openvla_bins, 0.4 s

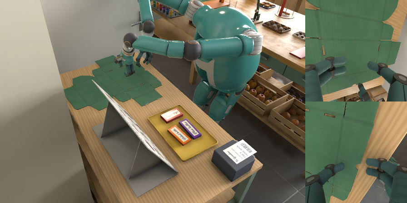R -60 -227 1574, -15 86 50, 55 -34 76, 46, tips 0 -35 136, 12 28 130, -12 28 130. L -161 -178 1430, -23 52 82, -55 -77 33, 46, tips 0 34 135, 12 -29 131, -12 -29 131. Base. Camera 888, 2 -76 -65

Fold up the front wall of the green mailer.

128 128 128 128 128 128 78 128 130 126 128 129 128 128 129 128 126 145 144 128 128 128 76 128 127 127 128 129 128 128 129 128 128 128 128
